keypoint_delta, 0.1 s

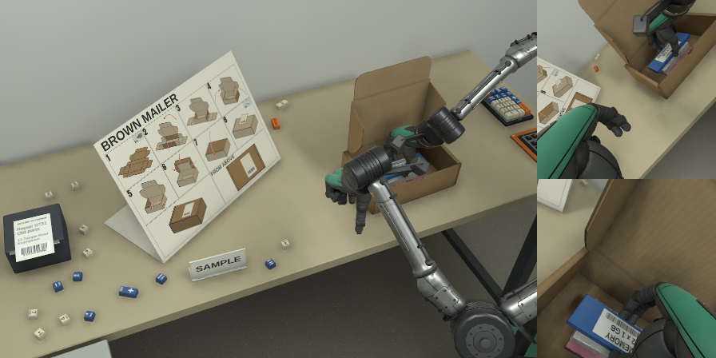R 309 1038 1098, 0 100 -1, -41 1 91, 38, tips 15 19 124, 24 71 125, 7 71 125, -10 43 56, -22 42 51. L 166 930 845, 2 99 -10, 15 -11 -98, 71, tips 15 -4 125, 24 -89 125, 7 -90 125, -10 -40 66, -22 -39 60. Base. Camera 1089, 0 70 71, 100 0 0

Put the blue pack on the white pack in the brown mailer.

R500500500502500496498500504t500500500i500501500m500501500r500500500l501500500 L500500500501500496499501504t501501500i500500500m500500500r500500499l500500500 B500500500
